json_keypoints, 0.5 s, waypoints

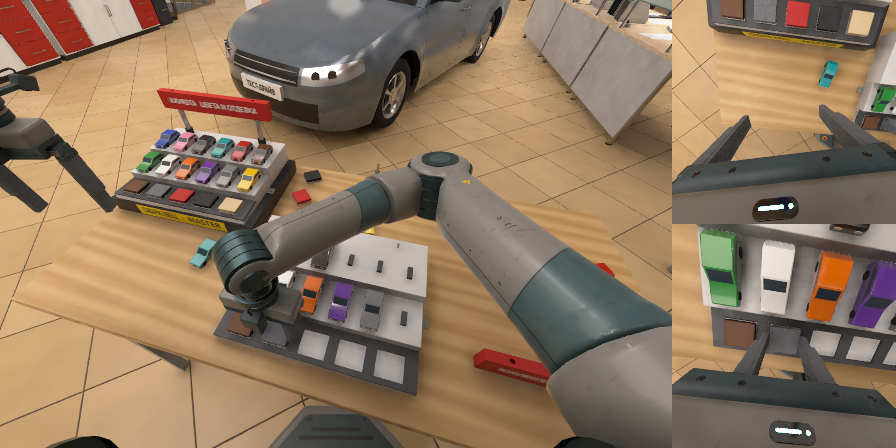R 332 127 39, 0 0 -100, -25 -97 0, 55. L 505 521 239, 0 0 -100, 0 -100 0, 128. Base. Head 0 48. Camera 133 4 597, 67 0 -74, 0 -100 0
{"right": {"points": [332.1, 126.7, 158.8, 341.4, 163.0, 38.9, 322.7, 90.6, 38.8]}, "left": {"points": [504.2, 521.1, 358.5, 504.6, 446.8, 238.7, 504.5, 594.8, 238.3]}, "base": [0.0, 0.0, 0.000], "head": [0.001, 0.837]}

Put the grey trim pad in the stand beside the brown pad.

{"right": {"points": [329.9, 122.7, 156.8, 338.3, 154.1, 36.9, 321.8, 91.5, 36.8]}, "left": {"points": [505.1, 520.1, 358.2, 505.0, 446.1, 238.2, 504.8, 594.1, 238.2]}, "base": [-0.2, 0.2, 0.000], "head": [-0.002, 0.837]}
